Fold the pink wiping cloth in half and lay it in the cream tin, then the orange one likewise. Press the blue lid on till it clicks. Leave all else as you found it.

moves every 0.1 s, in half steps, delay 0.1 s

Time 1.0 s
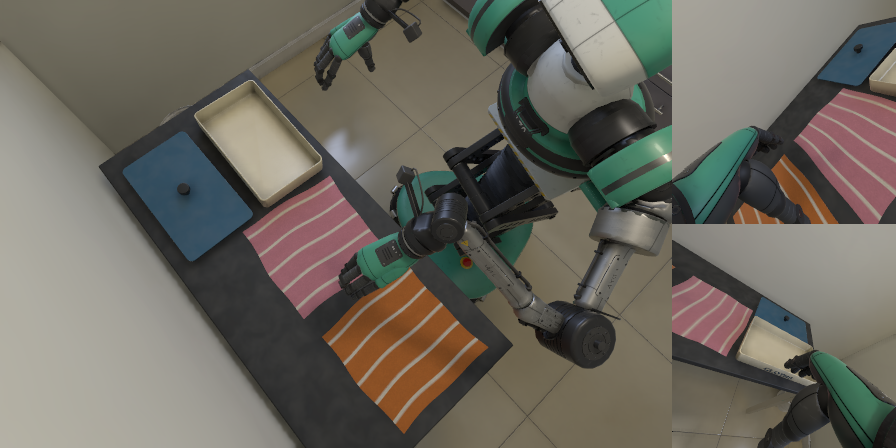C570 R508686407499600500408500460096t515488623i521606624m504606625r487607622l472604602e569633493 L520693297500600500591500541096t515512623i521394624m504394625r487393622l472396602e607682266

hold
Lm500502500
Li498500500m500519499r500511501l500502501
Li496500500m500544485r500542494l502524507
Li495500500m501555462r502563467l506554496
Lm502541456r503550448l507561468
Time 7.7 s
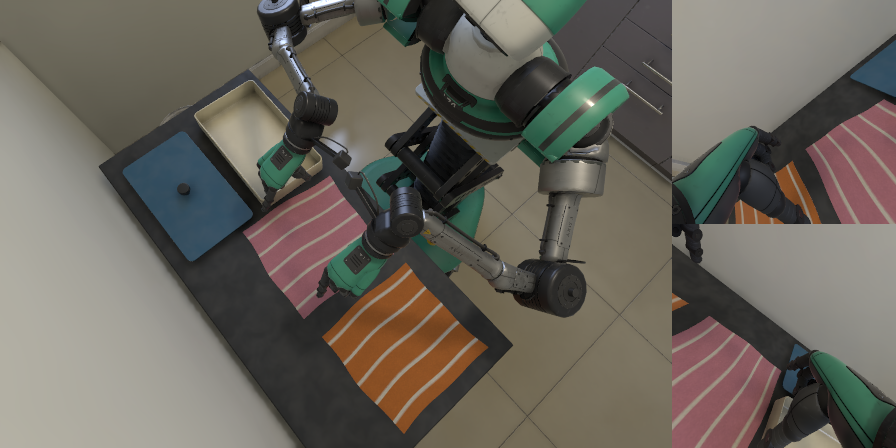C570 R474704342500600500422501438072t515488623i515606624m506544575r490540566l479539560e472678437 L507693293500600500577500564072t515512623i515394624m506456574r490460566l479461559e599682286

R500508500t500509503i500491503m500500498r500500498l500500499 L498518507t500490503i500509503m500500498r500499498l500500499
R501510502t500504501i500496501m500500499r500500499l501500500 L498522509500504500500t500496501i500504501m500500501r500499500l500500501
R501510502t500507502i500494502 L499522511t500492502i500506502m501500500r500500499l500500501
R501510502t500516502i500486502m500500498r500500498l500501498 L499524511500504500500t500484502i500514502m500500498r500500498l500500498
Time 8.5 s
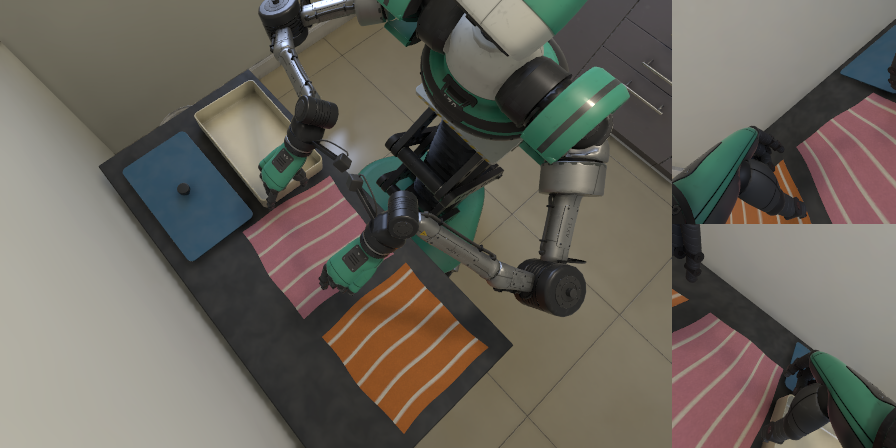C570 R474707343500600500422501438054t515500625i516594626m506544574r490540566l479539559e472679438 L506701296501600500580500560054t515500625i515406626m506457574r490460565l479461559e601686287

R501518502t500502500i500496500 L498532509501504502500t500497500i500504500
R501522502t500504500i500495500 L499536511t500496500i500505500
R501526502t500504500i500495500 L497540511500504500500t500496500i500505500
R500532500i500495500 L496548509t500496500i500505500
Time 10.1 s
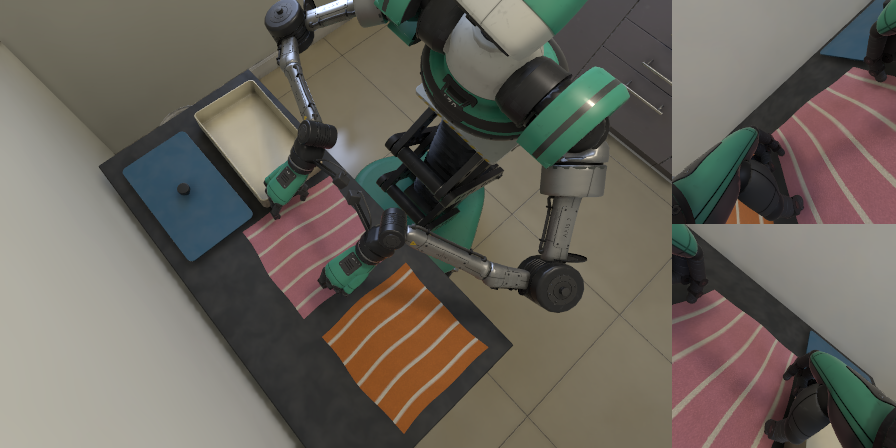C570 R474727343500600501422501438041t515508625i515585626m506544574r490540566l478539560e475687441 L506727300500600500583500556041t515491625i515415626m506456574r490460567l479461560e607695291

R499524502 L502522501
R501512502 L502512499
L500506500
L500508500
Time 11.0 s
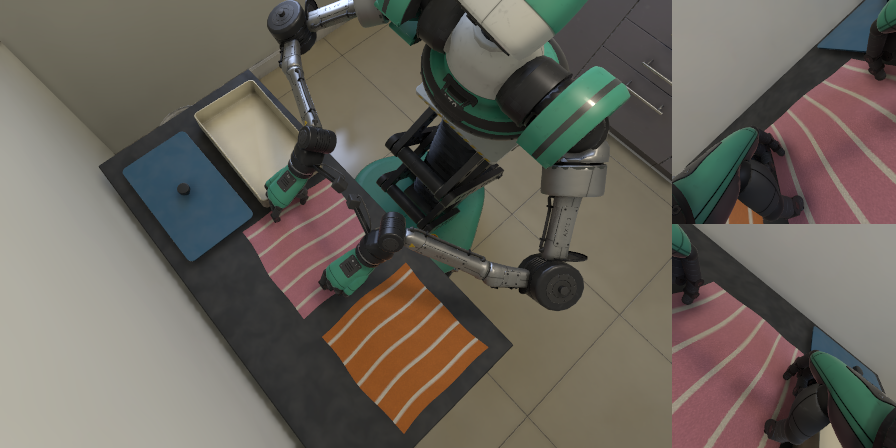C570 R473732343500600500421500438041t515509625i515585626m506544574r490540566l479539560e475689442 L506732300500600500583500556041t515492625i515415626m506456575r490460567l479461560e608697292

hold
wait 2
Rt500500501
R500506500i500501500
Lt500500499
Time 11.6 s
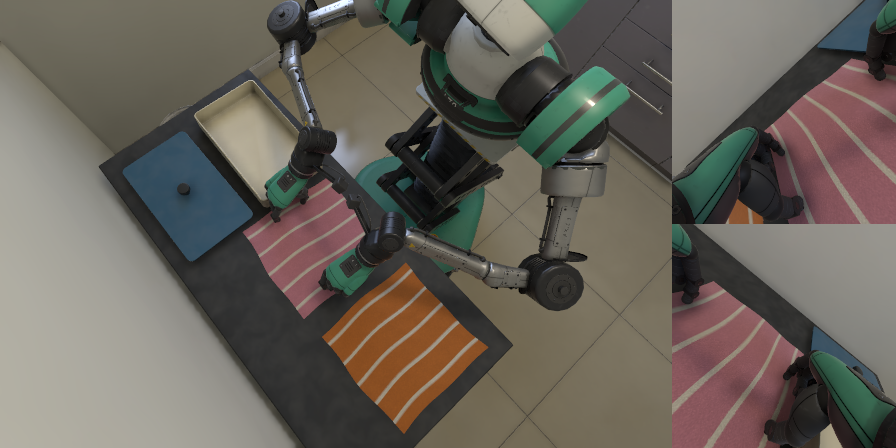C570 R473732343500600500421500438041t515508624i515585625m506544574r490540566l479539560e475689442 L506732300500600500583500556041t515492625i515415626m506456575r490460567l479461560e608697292

Li501499499
L500506500502500499500
Lt500499500
hold
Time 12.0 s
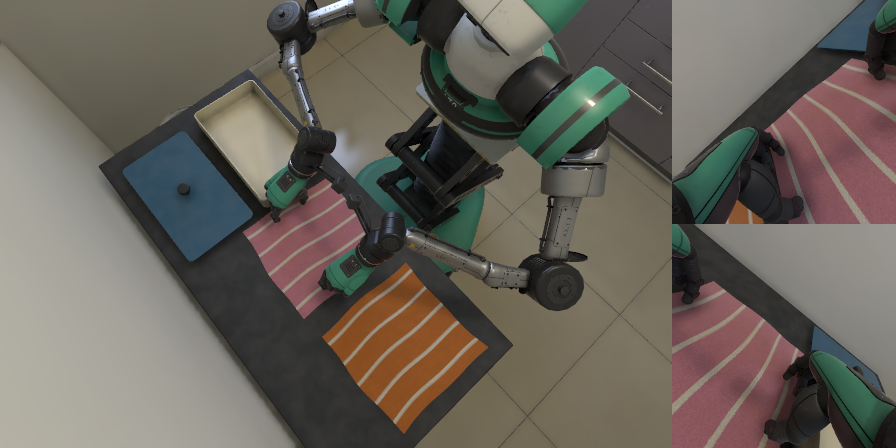C570 R473732343500600500421500438041t515508625i515585625m506544574r490540566l479539560e475689442 L506732300500600500583500556042t515492624i515415625m506456575r490460567l479461560e608697292

Li500499501
Lt500499501
Rt500501500i500499500 Lt500496501i500503501
R502506501t500503500i500496500 L501504502t500493500i500507500m500500499r500500499l500500499
R505506503t501510499i501489499m500500497r500500497l500500498 L503506503t501486499i501514499m500500497r500500497l500500497
R505506505t501518498i501481498 L505506503t501479498i502521498
R506506507t501520498i501480498m500500497r500500497l501500497 L507506502t501480498i502520498m500500497r500500497l501500497
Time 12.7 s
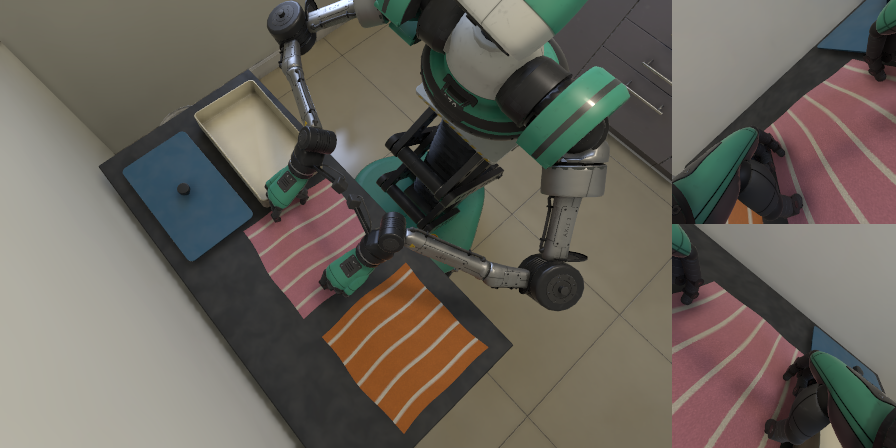C570 R473732343500600500421500438038t515510624i515582625m506544574r490540566l479539559e475689442 L506732301500600500583500556036t515488624i515418625m506456573r490460565l479461559e608697292

R505506505t501519498i501484498m500500497r500500497 L505506503t501482497i501516497m500500497r500500497l501499497
R505506503t501511499i501493499l500500498 L503506503t500489498i500507499m500500497r500500497
R505506503t500502500i500501500m500500499r500500499l500500499 L504506505t500497500i500503500m500500497r500500497l500500498
R507504504501500498500t499494501i499508501m500500502r500500502l500500502 L507504504t500502501i500499501l500500498
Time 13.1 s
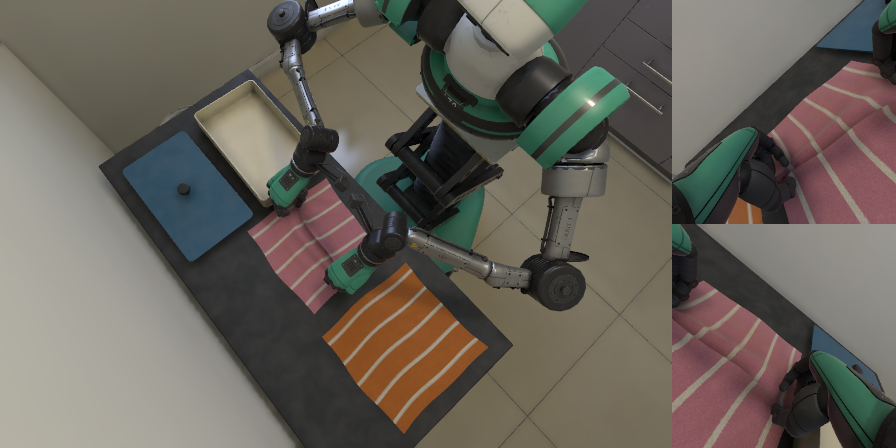C570 R474732344500600501421500438007t516530623i517562623m506544569r490540562l479539556e476689443 L507732301500600500583500556005t516467622i516438623m506456569r490460561l479460555e609697292

R507504504t499489502i499511502r500501503l500500502 L507506504t500504502i499496502m500500501r500499500l501500500
R507504504t499492502i499506502m500500502r500501503l500500502 L507504502t500507502i499494502m500500502r500500502l500500502
R507506504t499494501m500500502r500500502l500500502 L507506502t499509502i498492502m500499504r500499505l500501505
R507506504t499499501i499500501m500500503r500499502 L507506502t499506501i499495501m500499504
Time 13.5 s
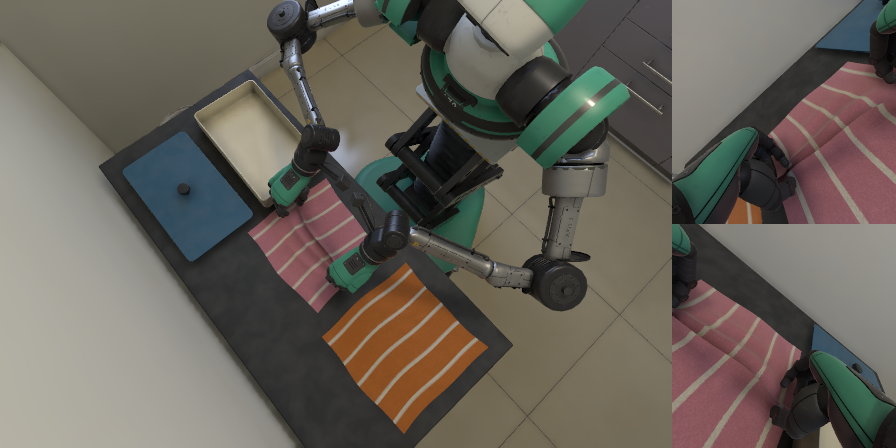C570 R475732345500600501421501438017t515525624i516570625m506544571r490541564l479539558e476689443 L508732302499600500583500556007t516469623i516437624m506457569r490460561l479460555e610697292

R508506506t500504500i500498500r500499501 L505508503t499506501i498495501r500499503l500500503
R508508506t501511498i501491498m500500499r500500498l500500498 L505506503t499502501i499499501m500501503r500500502
R506508507t502517496i502482496m500500497r500500497l501500497 L507506502t500498500i500501500
R505506505502498499500t502518495i503480495r500500497 L507508502t501490498i501508498m500500499r500500498l500500499
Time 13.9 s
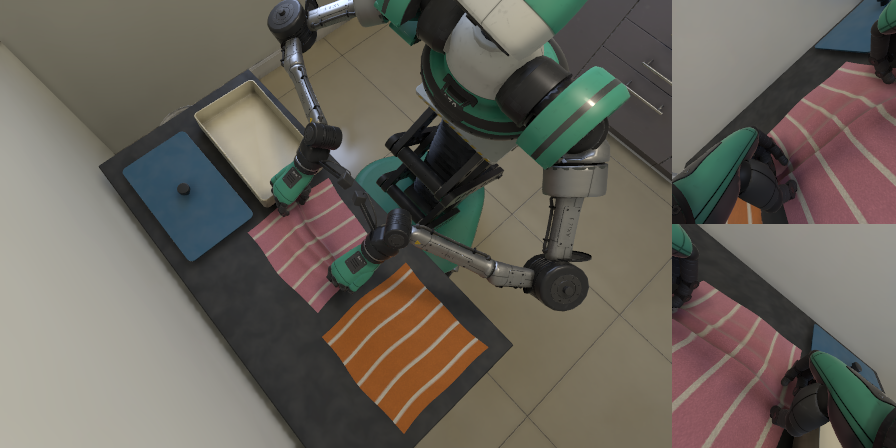C570 R476732346500600500421500438016t515527624i515572626m506543573r490540565l478539559e476689444 L508732303499600500583500556013t515472624i515433625m506456573r490459565l479461559e610697292

R507504504t501513496i502486496m500500497r500500497l501501497 L507508502t501483495i502516495m500500497l501500497
R507504504t500508498i500493498m500500497r500500497 L507506504t501484495i502517495m500500497r500500497
R507504504i500494498m500500497r500500497l500500498 L507504504t501490497m500500497r499500497l501499497
R507504504t501507498i501493498m500500497r500500497l500500498 L505504505499498498500m500500497
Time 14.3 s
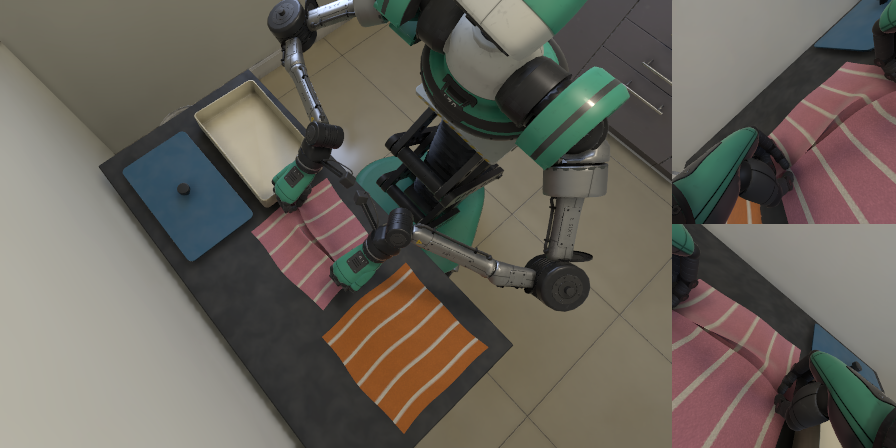C570 R477732346500600501422500438000t516541621i517556622m506543569r490540561l479540555e476689444 L510732303500600500583500556000t516459621i516442622m506457571r491459563l479461557e611697292

R505506505t501508497i502491497m500500497l500500498 Lt501493498i502509497m500500497r500500497l500500498
R501506504m500500497r500501497l500501498 Lm500500497l500500498
R501506502502500499500t500507498i500492498m500500497l500501498 Lt501493498i502510497m500500497r500499497l500500498
Rt500506498i500493498m500501498 L501506502t500492498i501511497m500500497l500499498
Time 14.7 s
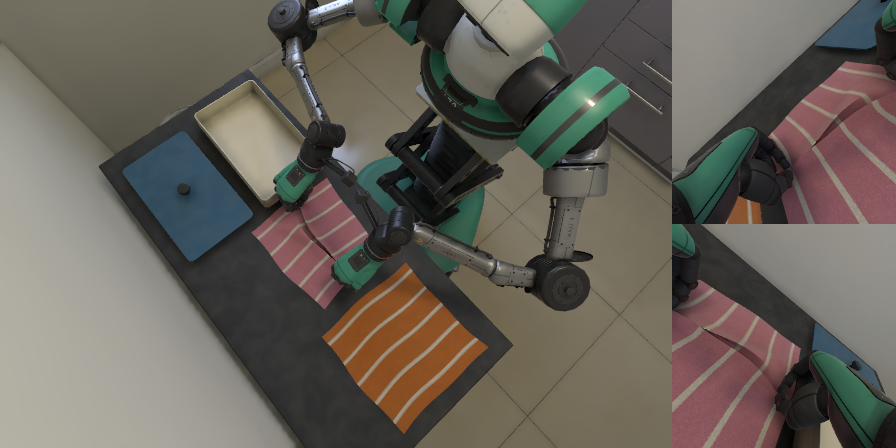C570 R478732347500600501422500438000t516542621i517556623m506543566r491540558l479540553e476689445 L510732303500600500582500557000t516458621i517442623m507457567r490459560l479460554e611697292

Rm500501498r499501499l500501499 Lm500500497r500499497l500499498
Rt501504499i501495499m500501499l500501499 L501506502t500493498i501510497m500499498
R500506500t500502500i500497500r499501499 L501504502t500495499i501507498r500499498l500499499
R502496499r500502499 L501494502501502498500t500496499m500499499
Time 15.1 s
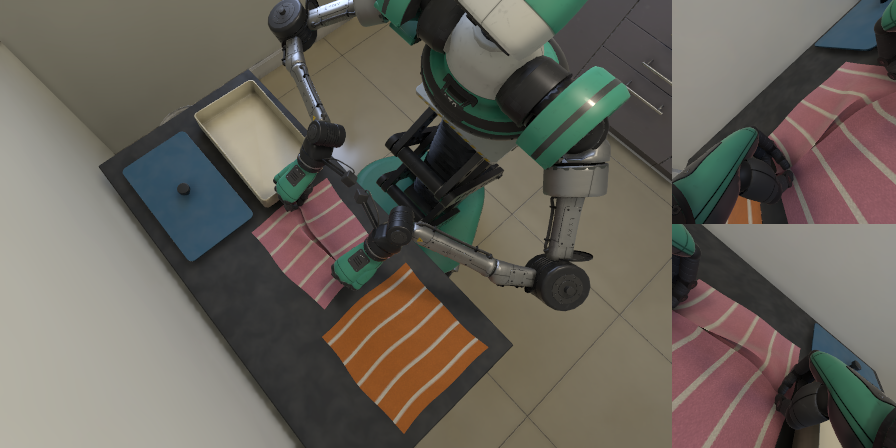C570 R478732347500600501422500438000t516542621i516556623m506545563r490542557l478542551e476689444 L510732304500600500582500557000t516458622i516443623m507456564r490458557l478459552e611697292

R502484499499500498500t500503500 L499480502501504498500i501507498r499499499
R501462498i501496499 L499460502
R500446500t501504499i501495498 L499444502
R502446499 L501446502
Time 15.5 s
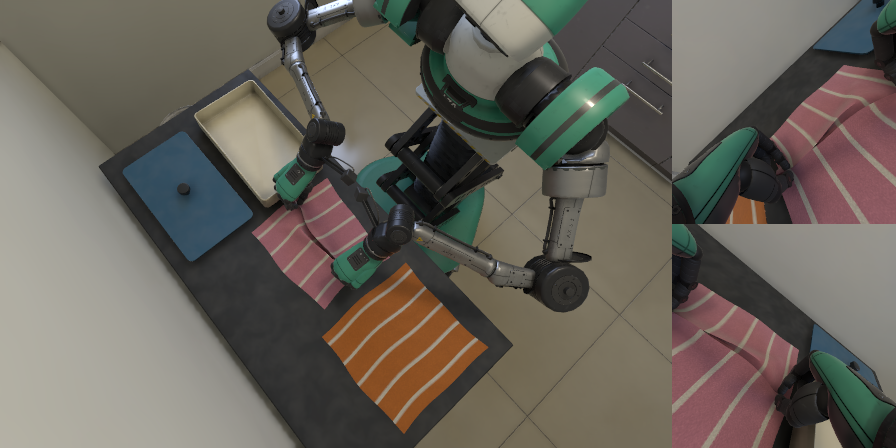C570 R478728347501600501422501438000t515542622i516557624m506545563r490543556l478542551e475688444 L510728304501600500583499555000t516459622i516444624m507455563r490457556l478458551e610696291

R500458500 L500458500i501505499
R500476500 L500476500
hold
hold
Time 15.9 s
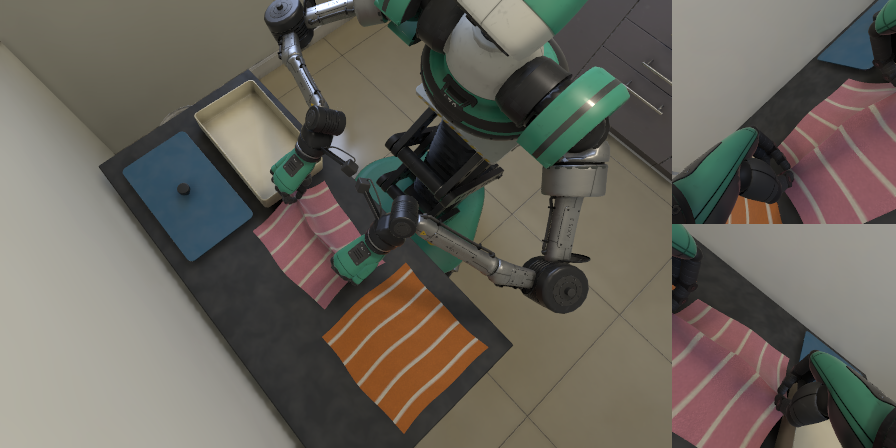C570 R478719347501600501422501438000t516542622i517556624m506545563r490543556l478542551e474686443 L510719304501600500583499555000t516459622i516444624m507455563r490457556l478458551e608694290

Li500506498
R500496500 L500496500
R500478500 L500478500
R500454500 L500456500
R500428500e489470484 L500428500
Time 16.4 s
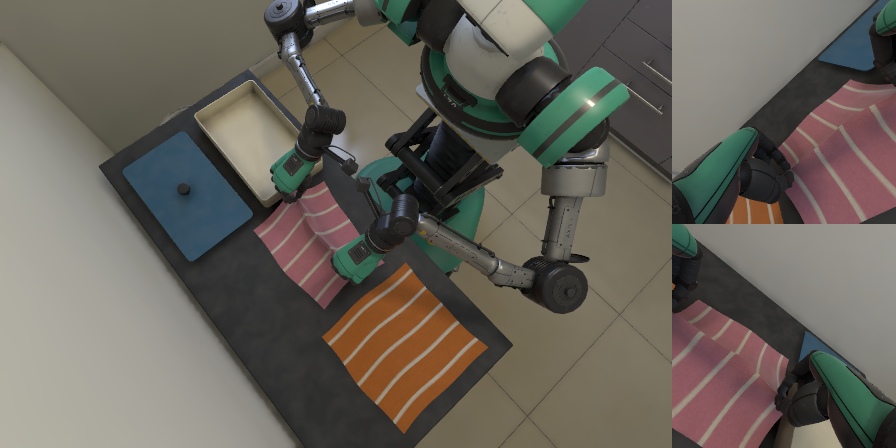C570 R478718347501600501422501438000t516542622i517556624m506545563r490543556l478542551e474685442 L510717304501600500583499555000t516459623i516444624m507455563r490457556l478458551e607693290

R502410501e488462479 L500410500
R501400502e489458474 L501400502
R497400505e490458478 L499400504e462456490
R488408524 L491408526
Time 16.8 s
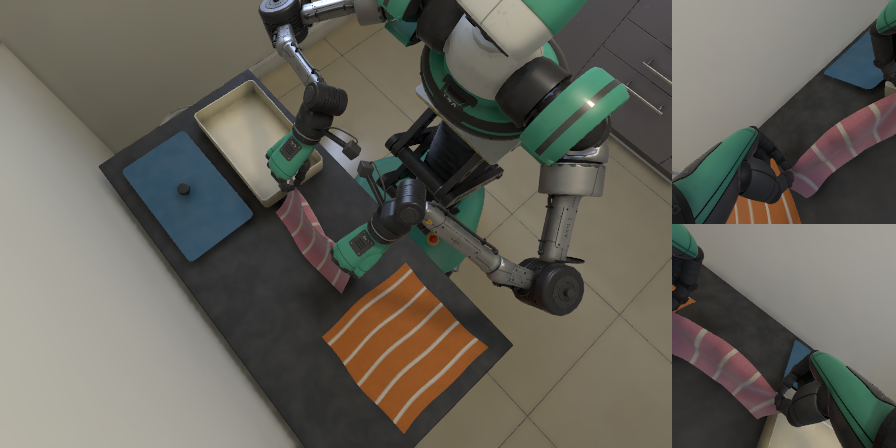C570 R478700347501600500422501438000t516542622i517556624m506545563r490543556l478542551e472678439 L510700304501600500583499556000t516459623i516444624m507455563r490457556l478458551e601688288

R478424548 L481422549e438454501
R469456573502498501500 L471454575e437444503
R461482590 L465480591500498500500e441436504
R458498595500498500500 L461498598e441436510
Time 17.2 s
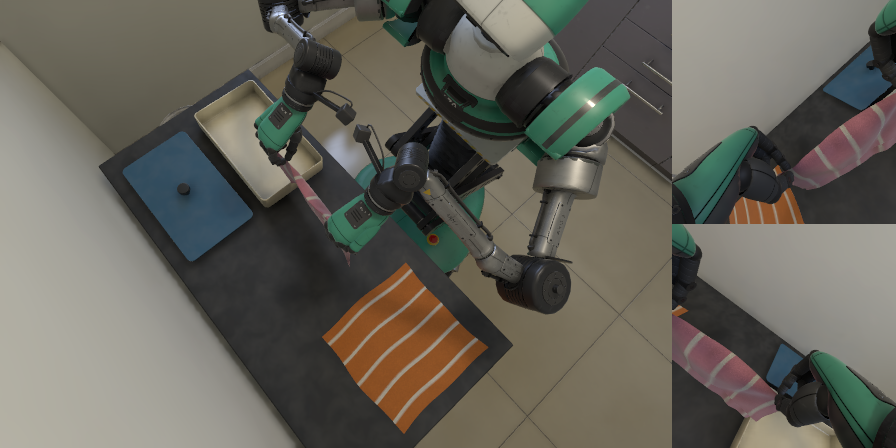C570 R474684355500600501422501437000t516542622i517556624m506545563r490543556l478542551e471672445 L506684313501600500583499556000t516459623i516444624m507455563r490457556l478458551e589677288

R458502595 L461502598500498500500e434442523
R458504595500498500500 L463502598500498500500e432446532
R458504595 L463502598e432446538
R458504595501498498500 L463502598501498502500e433452544
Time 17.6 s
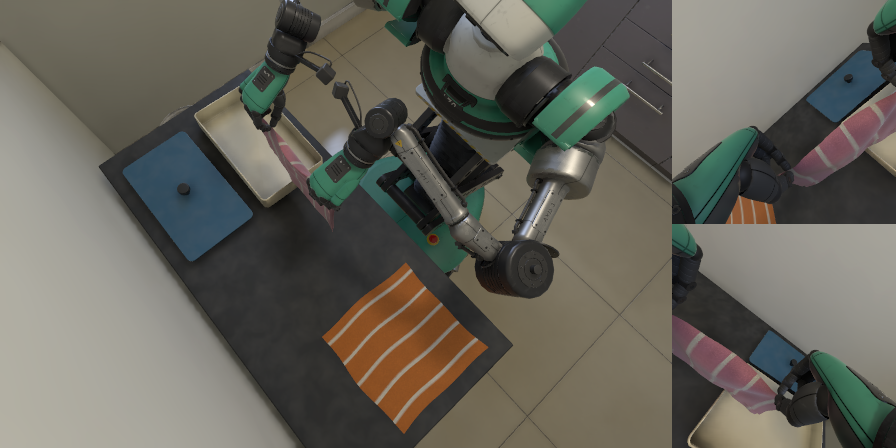C570 R465684376500600500423500436000t516542622i517556624m506545563r490543556l478542551e476668469 L498684333501600500582499557000t516459623i516444624m507455563r490457556l478458551e576665292

R458504595 L463502598e434454552
R458504595500498500500 L461502598501498502500e438442559
R458504595 L463502598500498500500e446426565
R458502595500498500500 L465502597500498500500e448440573
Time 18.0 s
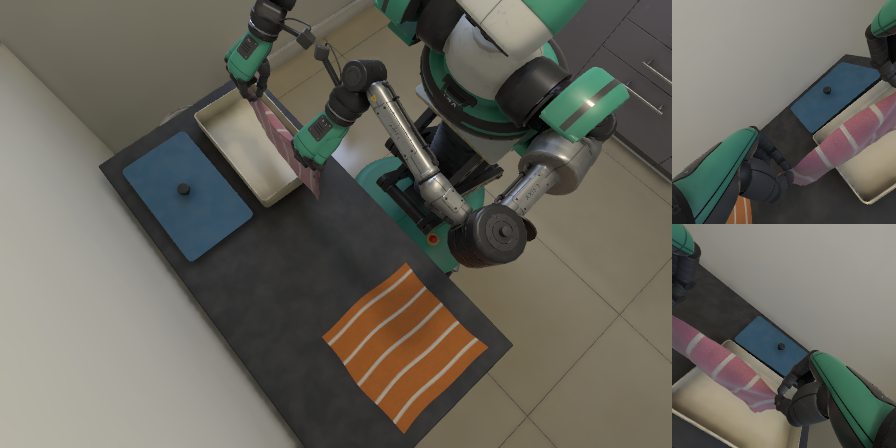C570 R457685395500600501424501435000t516542622i517556624m506545563r490543556l478542551e491657492 L489685354500600500581500558000t516459623i516444624m507455563r490457556l478458551e562654303

R459502590 L464502593e451464576
R466502578e564470534 L469504581e459470570
R472502562500498500500 L476502563501498502500e478460556
R484500533 L487500535e489472534
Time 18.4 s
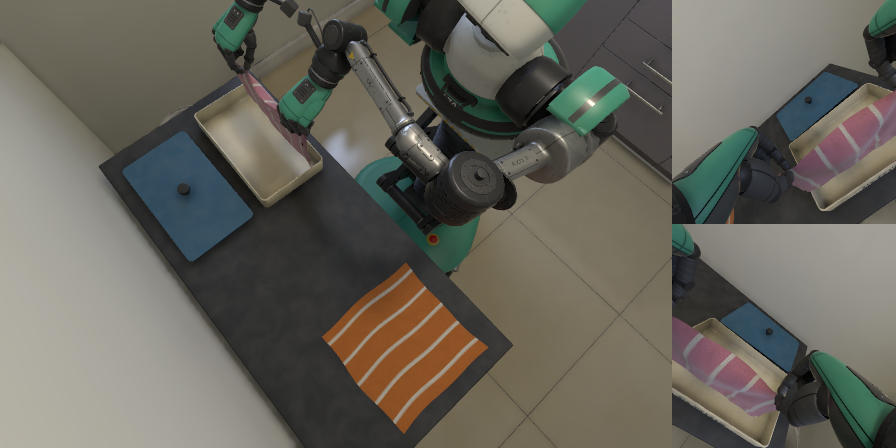C570 R448685414500600501424500434000t516542622i517556624m506545563r490543556l478542551e508645503 L482686373501600500581499559000t516459623i516444624m507455563r490457556l478458551e551643318

R495500512500500500500 Le497490511
L499500498502500499500
hold
hold
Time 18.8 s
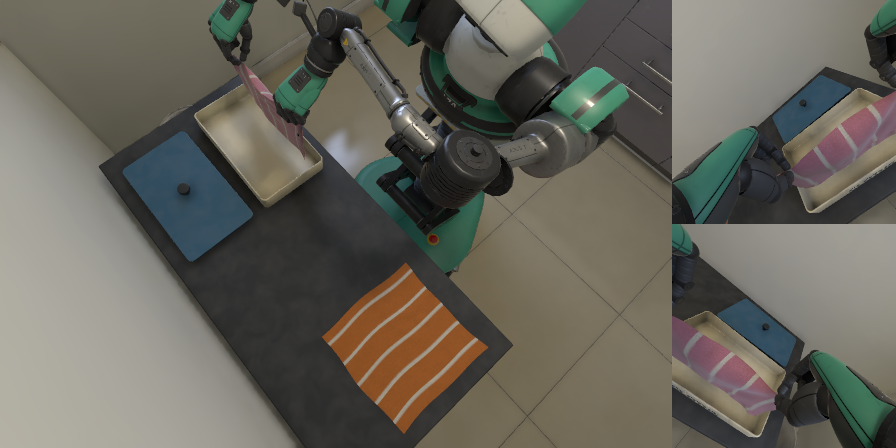C570 R446686419500600500425500434000t516542622i517556624m506545563r490543556l478542551e511645505 L480686378500600500580500560000t516459623i516444624m507455563r490457556l478458551e550640323

hold
hold
hold
hold
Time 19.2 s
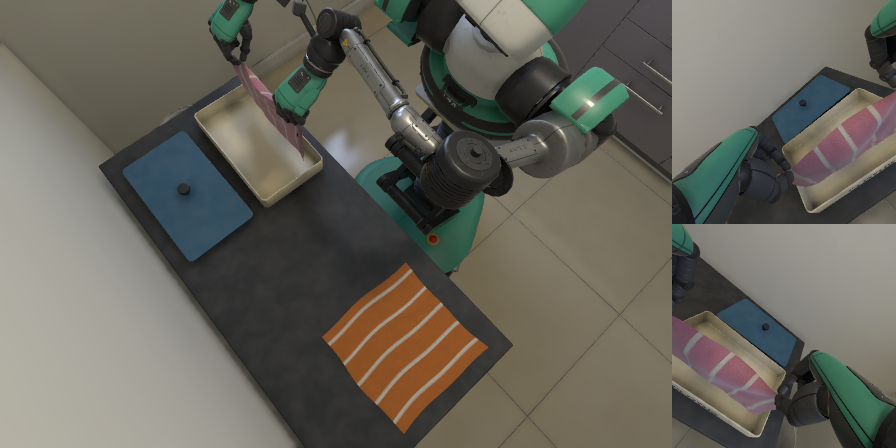C570 R446686419500600500425500434000t516542622i517556624m506545563r490543556l478542551e511645505 L480686378500600500580500560000t516459623i516444624m507455563r490457556l478458551e550640323

hold
R502516501 L502516501
R505538503 L505538503
R507562502 L505562503
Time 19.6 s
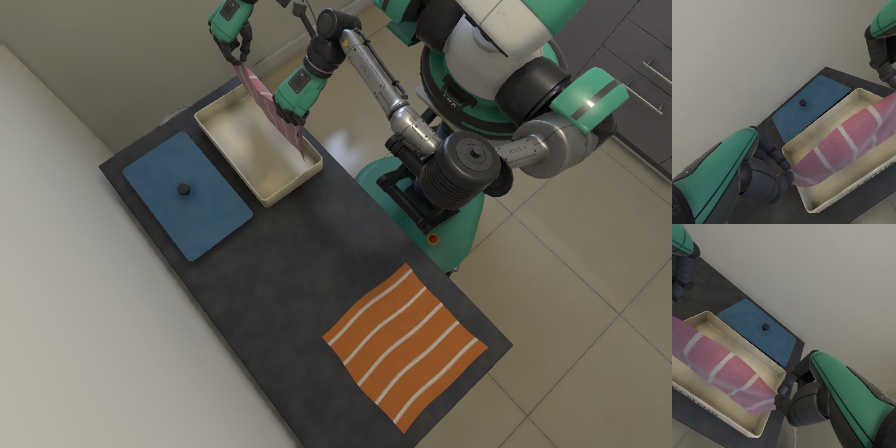C570 R446687419500600500425500434000t516542622i517556624m506545563r490543556l478542551e512645505 L480687378500600501580500560000t516459623i516444624m507455563r490457556l478458551e550640323

R502574501 L502574501e495528497
R489576491 L489578491e495536495
R473572478498500501500 L475572476e495558491
R460570468 L461568465e497578488
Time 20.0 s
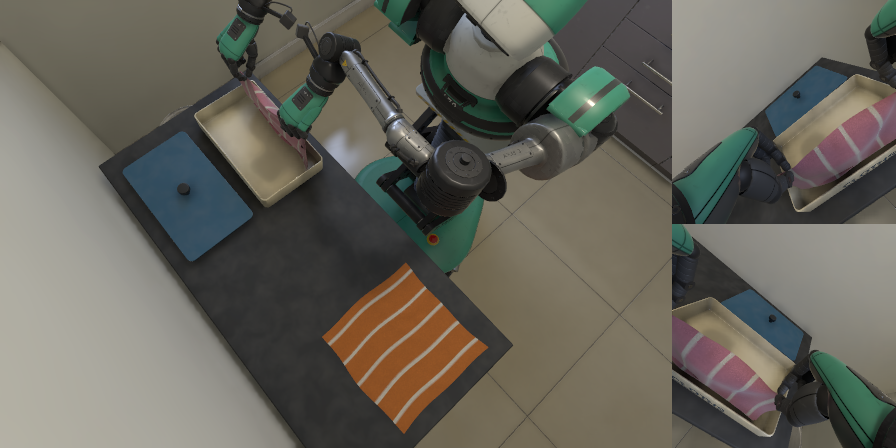C570 R446701419500600501425500434000t516542622i517556624m506545563r490543556l478542551e511644504 L480701377500600500580500560000t516459623i516444624m507455563r490457556l478458551e549647322

R452562464 L456562460e500580492
R452562464 L455562459e501572496
R453560465 L456560460e502554499
R453558465 L458560462e504552505
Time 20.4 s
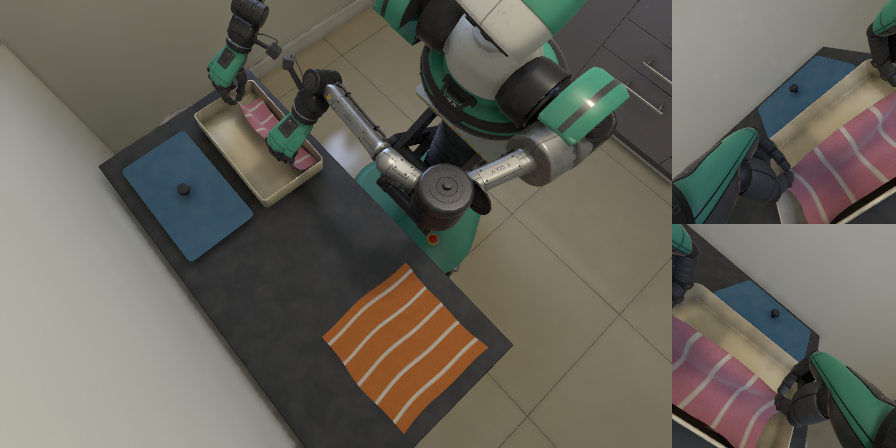C570 R437715412501600500425501434000t516542622i517556624m506545563r490543556l478542551e499652498 L471715370501600501580499560000t516459623i516444624m507455563r490457556l478458551e548663320

R457556466 L461558465e502548508
R465546472 L467548472
R476536482 L478536479
R487518491 L489518489
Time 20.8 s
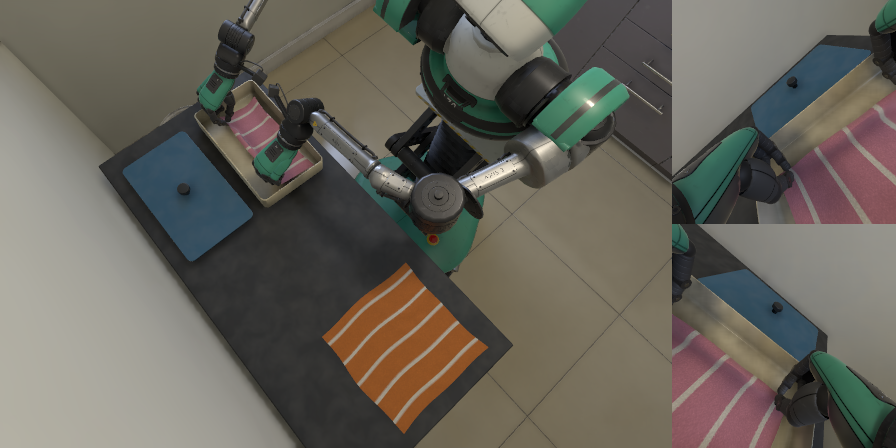C570 R428728405501600500425501434000t516542622i517556624m506545563r490543556l478542551e490662491 L463728362501600500580499560000t516459623i516444624m507455563r490457556l478458551e548672322

hold
hold
L501498502501498502500
hold
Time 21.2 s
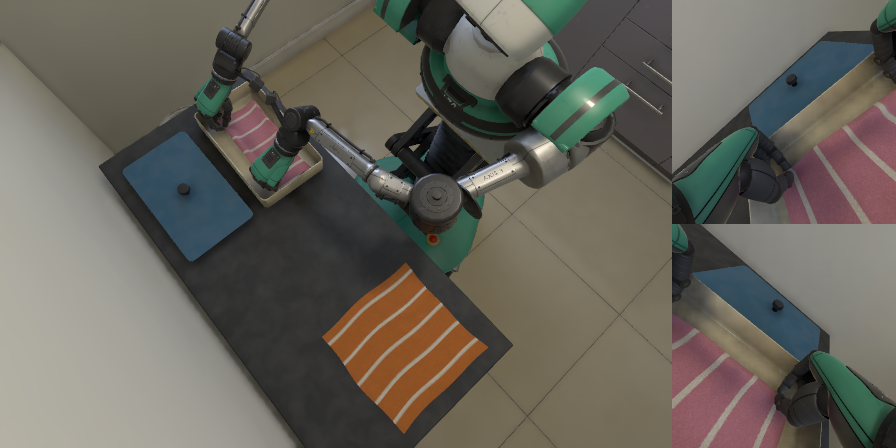C570 R427730404500600500425500434000t516542622i517556624m506545563r490543556l478542551e489664490 L462730361500600500580500560000t516459623i516444624m507455563r490457556l478458551e548673322

L500500500500500500500
hold
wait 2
Rt500499500i500498500m500500502r500499502l500499501 Lt500499500i500502500m500500502r500501502l500500501
Rt499493501i499504501m500499507r500499503l501499503 Lt500506501i500496501m500501507r500502507l501502505
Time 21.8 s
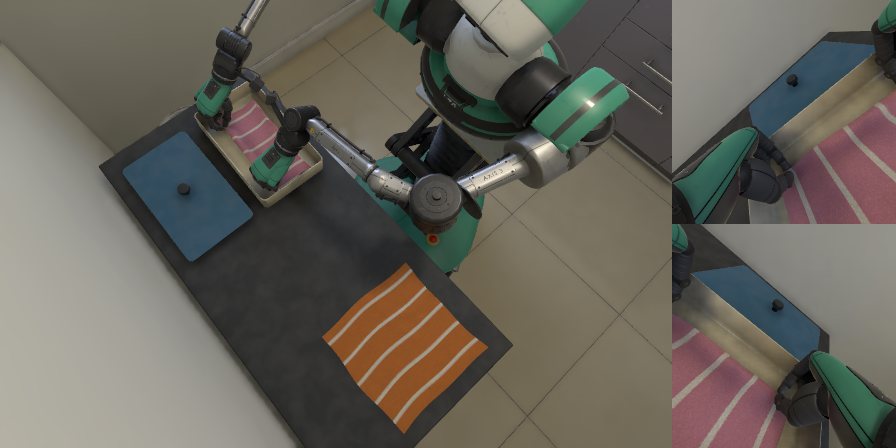C570 R426730404500600500425500434000t516542622i517556624m506545563r490543556l478542551e489664490 L462730361500600500580500560000t516459623i516444624m507455563r490457556l478458551e548673322

Rt499488502i498507501r500498508l501497506 Lt499511502i499492501r500502506
Rt500488502i499507501m500499508r500499505l501498507 Li499492501m499501508l501502506
Rt500489502 Lr500500502
Rt500492501r500500502 Lr500500502
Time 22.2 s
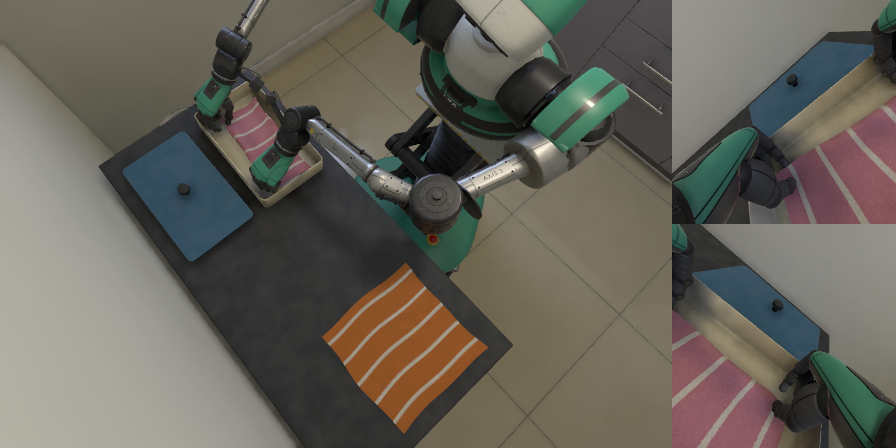C570 R426730404500600500425500434006t515532624i515563625m507543572r490541563l479539558e489664490 L462730361500600500580500560007t515469624i516437625m506457572r490460562l479461557e548673322

Rt500494501m500501502l500500501 Lm500500502r500500502l500500502
Rr500500502l500500501 Lr500500502
Rr500500502 Lr500500502
hold
Rt500499500r500499501
hold
R500498500i500501500 L500496500t500501500i499499500
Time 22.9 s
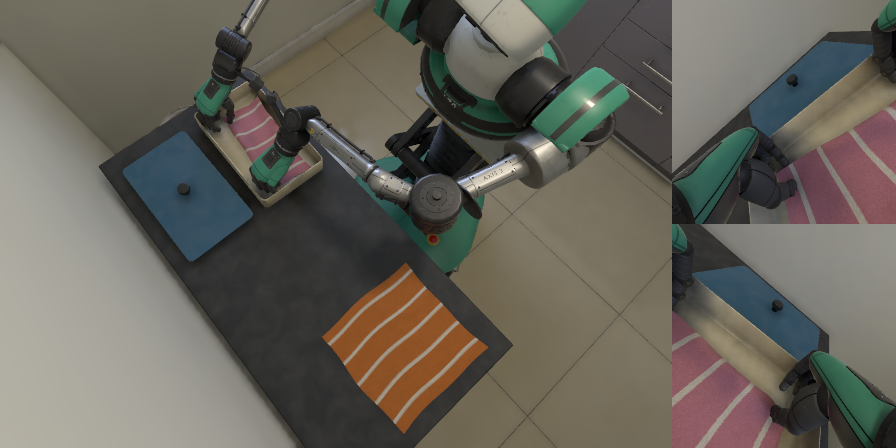C570 R426730404500600500425500434012t515527624i515564625m507544574r490541566l479539560e489664490 L462730361500600500580500560009t515470625i515436625m506457574r490460566l478461560e548673322

R498482499 L498478499
R495460495500498500500t500497500i499504500 L495458497t500502500i500498500
R496430495t500498500 L497430497t500503500i500497500
R502414493i500504500 L504414493t500502500i500498500
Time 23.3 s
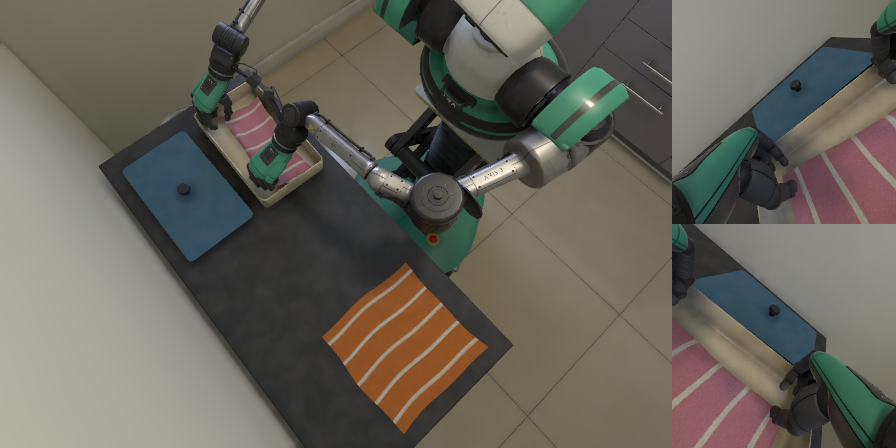C570 R426724403500600500425500433015t515525624i515566625m507544574r490540566l479539560e489663490 L461724360500600500580500560011t515472625i515434625m506457574r490460566l478461560e548671322

R520418476t500499500i500503500 L522418473t501504500i500496500e514460467
R542438451t500498500i500503500 L540440449t501502500i500498500e530468444
R557466430i500503500 L555466430t500504500i500496500e548484426
R565488420t500498500 L565490420500498500500t500501500i500499500e559498421
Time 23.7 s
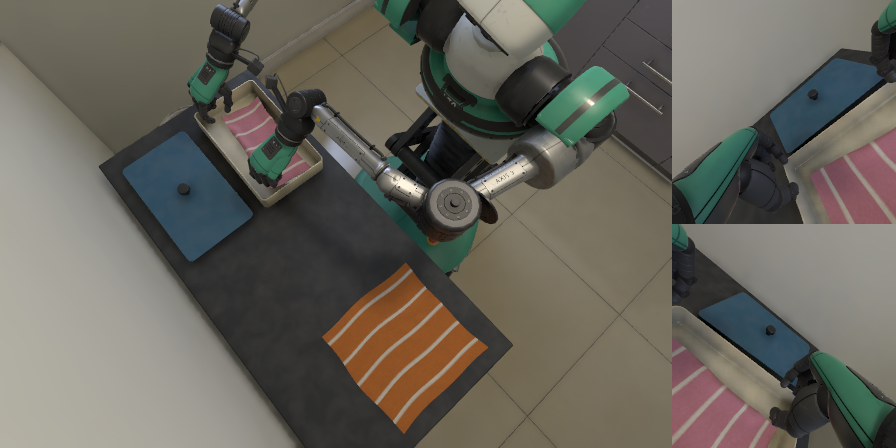C570 R431709396500600500425500433019t515524624i515570625m507544574r490540566l479539560e488662489 L466709354500600500580500560017t515475625i515431625m506457574r490460566l478461560e551664315

R567498415t500498500i500502500 L567500415t500503500i500497500e568504423
R570500416t501497500i500502500 L568502417e574504429
R570500418i500502500 L568502417t500503500i500497500e579502434
R570500418t500497500i500502500 L568502417e583502441
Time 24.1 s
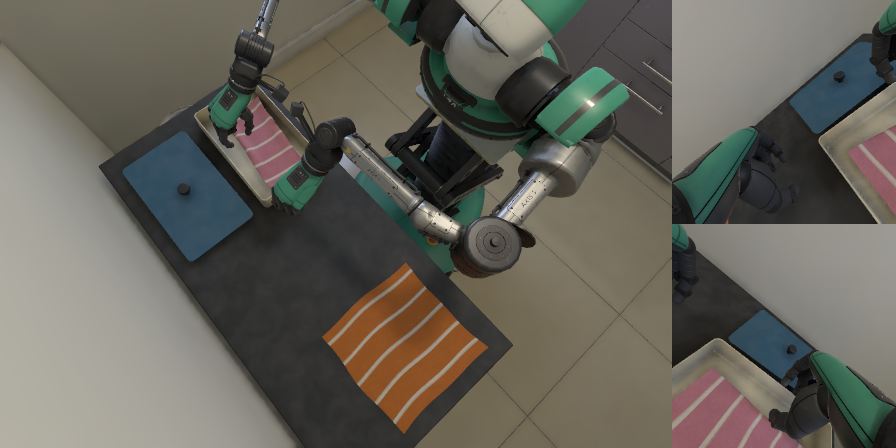C570 R445709379500600500425500433022t515521624i515573625m507544574r490540566l479539560e482668479 L481709336499600500579500561021t515478625i515428626m506457574r490460566l478461560e565664299

R570502416500498500500i500502500 L568502417t500503500i500498500e583502450
R567500415t500497500i500502500 L566500417t500502500e589498454
R568500417t500498500i500502500e475526411 L566504417499500498500t500503500i499498500e593500460
R569500418t500498500i500502500e482520407 L566502417e595498467
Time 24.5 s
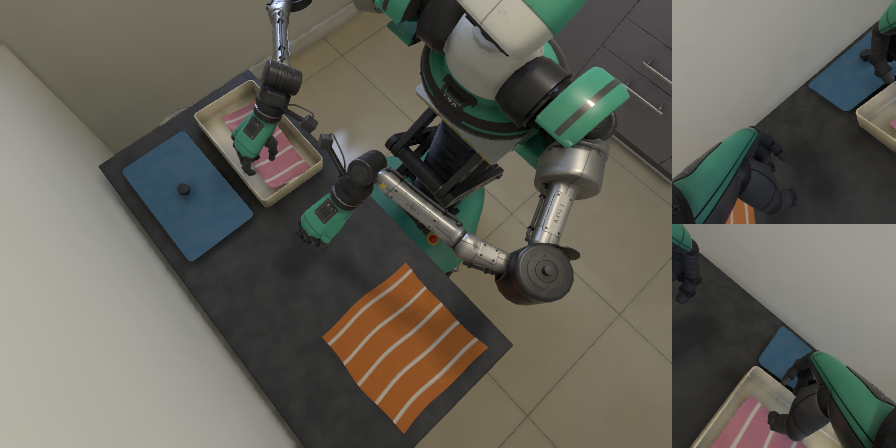C570 R460709361501600500426501433027t515518624i515575625m507544574r490540566l479539560e475676463 L495709319499600500579500561025t515481625i515426626m506457574r490460566l478461560e584664287

R569500418 L569500418t500503500i500497500e599496474
R568500417t500498500i500502500 L569500418500498500500t500501500i500498500e599496483
R568500417t500498500i500502500 L569502418t500502500i500497500e597498489
R568498417t500498500i500502500 L566500417e597496498
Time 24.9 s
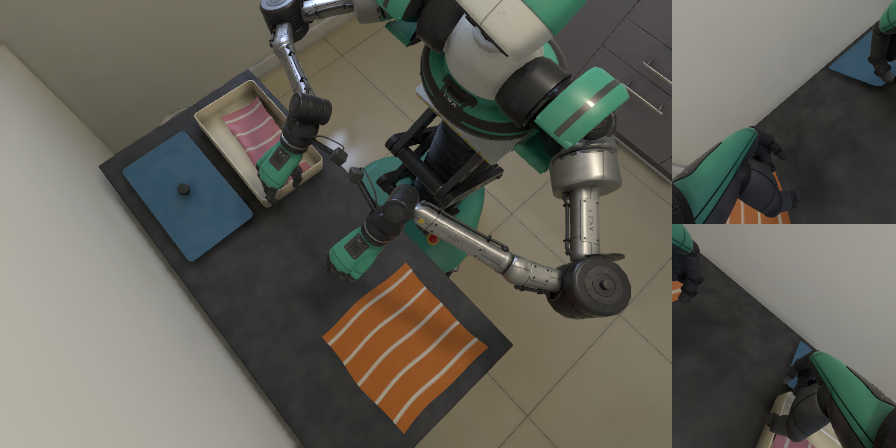C570 R474710343501600500426501433029t515516624i515577625m507544574r490540566l479539560e472680443 L509709302499600500579500561028t515483625i515423626m506457574r490460566l478461560e605664282

R570502418501498502500t500498500i500502500 L566502417t500503500i500498500e590496504
R570498418t500498500i500502500 L566498417e590492510
R569502418t500498500i500502500 L569502418t500503500i500498500e583494514
R568498417t500498500i500502500 L567500419e580490519
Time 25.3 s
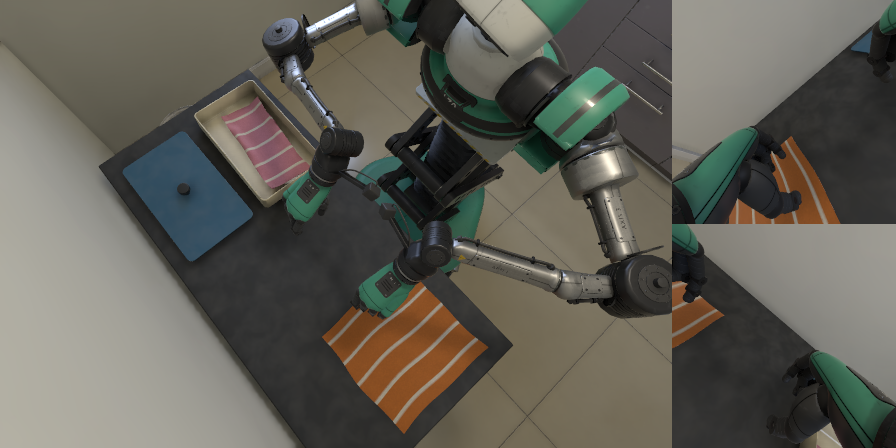C570 R489710325500600501427501432033t515514624i515580625m507544574r490540566l479539560e475682421 L523710284500600500579500561032t515486625i515421626m506457574r490460566l478461560e625663282

R569502418t500498500i500502500 L567504419t500502500i500497500
R568500417t500498500i500502500 L566498417
R570502418t500498500i500502500 L569502418499498498500t500502500i500498500
R568500417t500497500i500502500 L566500417t500503500i500498500
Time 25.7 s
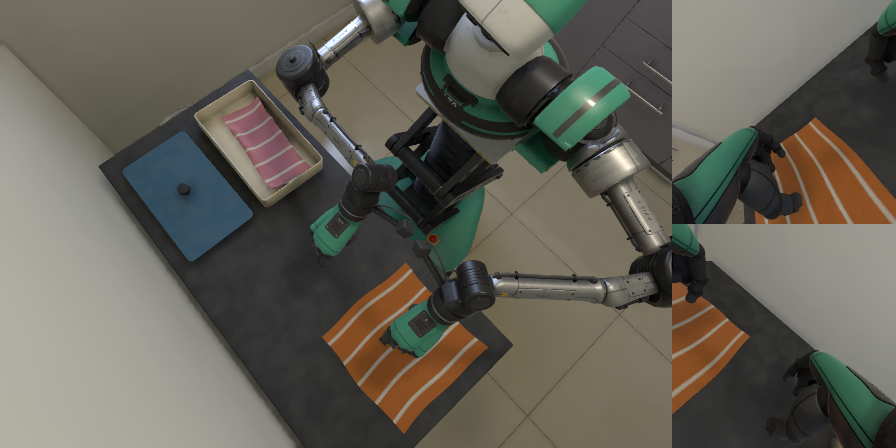C570 R503710308500600501427501432036t515512624i515582625m507544574r490540566l479539560e484681402 L538710267500600500579500562036t514488625i515418626m506457574r490460566l478461560e641661287

R567506419498498499500i500502500e556472426 L565506420i500498500
R565514421i500502500e552452433 L563514422t501502500i500498500
R556532432t501498500e548450443 L556532432
R545550446e546462456 L543550446i500499500
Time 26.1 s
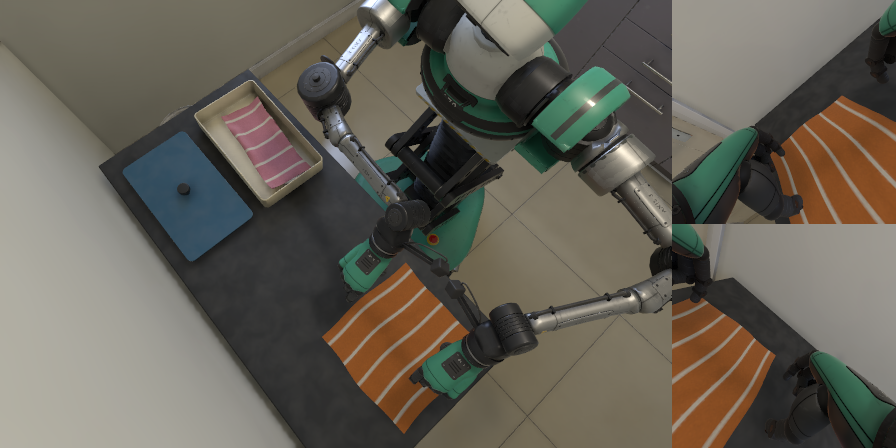C570 R517712291501600501427501432040t515509624i515584625m507544574r490540566l479539560e496675385 L551712250500600500578500562039t515491625i515416626m506457574r490460566l478461560e650660291

R526558466t500499500e532488474 L526558468
R510554485 L512554484
R501536498500500500500 L503534497
hold
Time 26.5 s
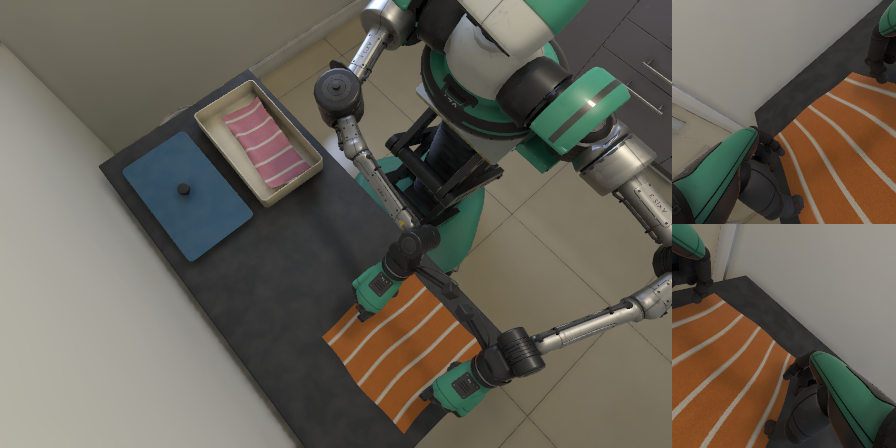C570 R522724284501600501427501432041t515508624i515585625m507544574r490540566l479539560e504671379 L557724244501600500578499562040t515491625i515415626m506457574r490460566l478461560e652661292

hold
hold
hold
R500500500 L500500500
R499508498 L502508499
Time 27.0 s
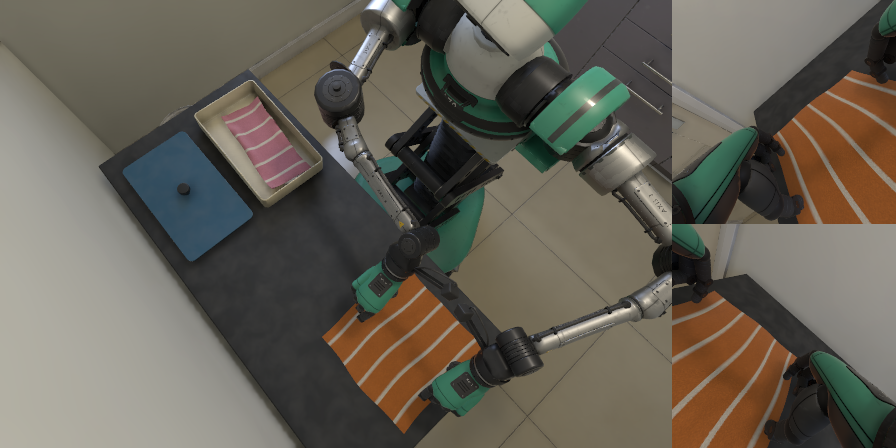C570 R522724284500600501427501432041t515508624i515585625m507544574r490540566l479539560e504672379 L557724244500600500578500562040t515491625i515415626m506457574r490460566l478461560e652661292

R498520499 L504520499
R495530497 L503530497501498502500
R493534498 L501534498
R495528497 L502530499
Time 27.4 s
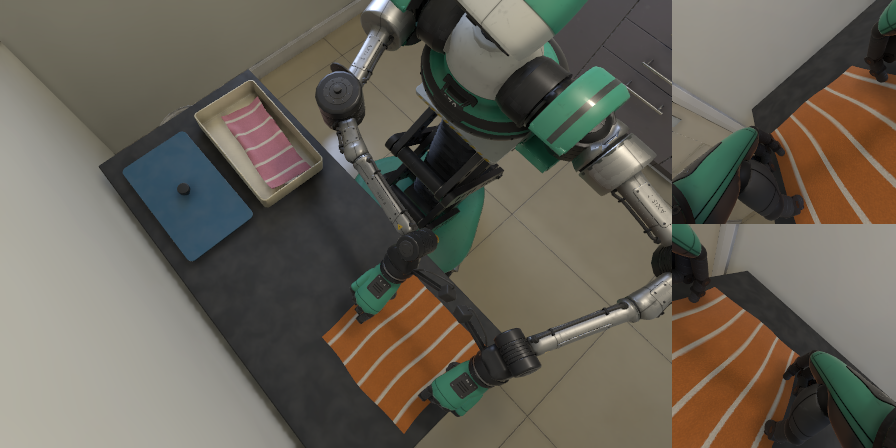C570 R521729284500600501427501432041t515508624i515585625m507544574r490540566l479539560e505675379 L557729244500600500578500563040t515491625i515415626m506457574r490460566l478461560e651662292

R499516498 L502516499
R500506500 L502506499
L500508500
Lt499501500
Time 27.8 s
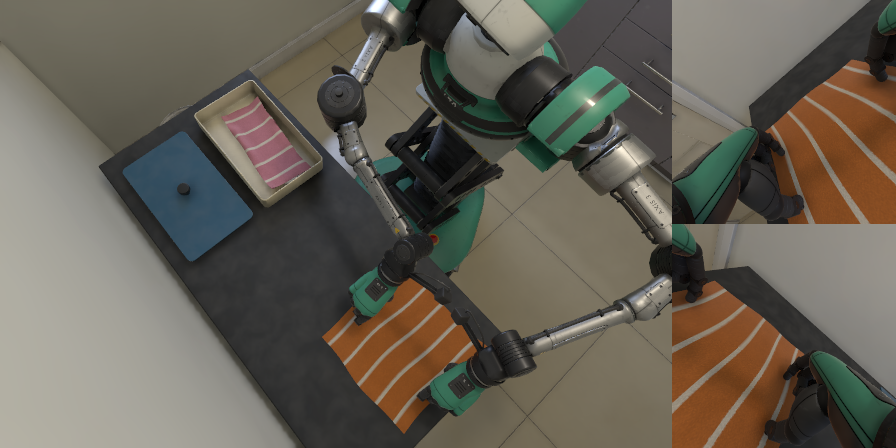C570 R521732284500600500427501432041t514508624i515585625m507544574r490540566l479539560e506676379 L557732244500600500578500563040t516491625i515415626m506457574r490460566l478461560e651662292

Rt501500500 L502506499
R500506500
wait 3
Rt500501500i500498500 L502506501t500498500i501502500
R502504501t501508500i501491500m500499499r500500499l500500499 L505506503t500491500i501510500m500500498r500500498l501500498
R503504503t501516499i501484499m500500497r500500497l501500497 L505506503501500498500t501483499i501517499m500500497r500500497l501500497
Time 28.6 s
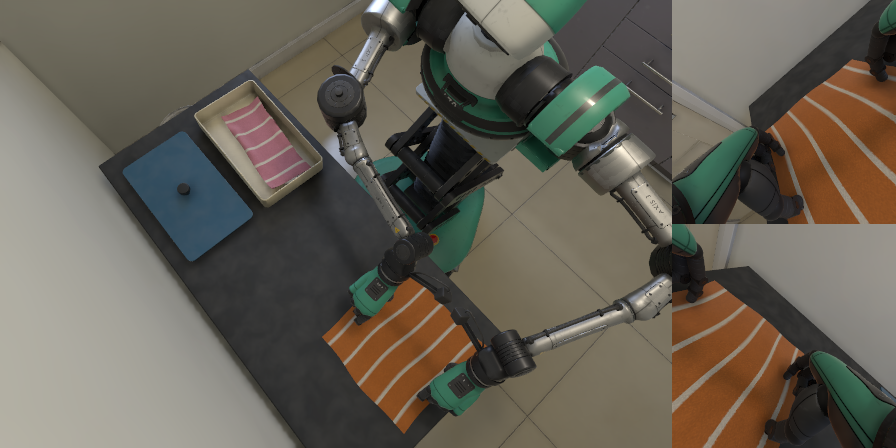C570 R521732284500600500427501432041t515508624i515585625m507544574r490540566l479539560e506676379 L557732244500600500578500563040t515491625i515415626m506457574r490460566l478461560e651662292

R504504505499500498500t502520498i502479498 L507506504t501480498i501519498m500500497
R504506505t502520497i502481497m500500497r500500497l501501497 L507508504t501481497i502519497m500500497r500500497l501500497
R503504503500500500500t502517497i501487497m500500497r500500497l501500497 L507506504i501515497m500500497r500500497
R501504504t501513498i500493499m500500497r500500497l500500498 L507506504t500496499i501509498r500500498
